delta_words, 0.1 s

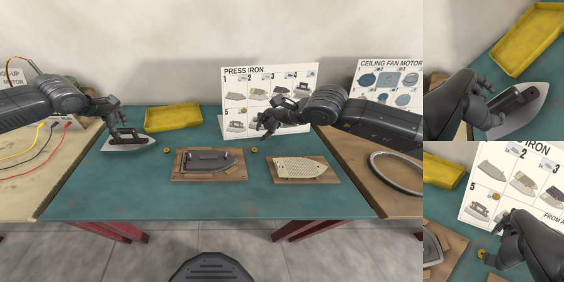R 183 368 384, -29 96 -2, -5 0 100, 23, tips 15 20 124, 15 73 125, 6 44 74, -10 40 66, -21 39 60. L -352 373 416, -3 100 -2, 2 -2 -100, 27, tips 15 -18 124, 15 -76 125, 7 -44 74, -10 -40 66, -21 -39 60. Base. Head 0 37. Camera 480, 0 73 68, 100 0 0

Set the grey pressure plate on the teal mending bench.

R right 0 close 1t500500500i500500500m500500500r500500499l500500500 L right 23 up 23 near 8 cw 1 tipright 2 close 5t500495500i500504500m500500499l500500500
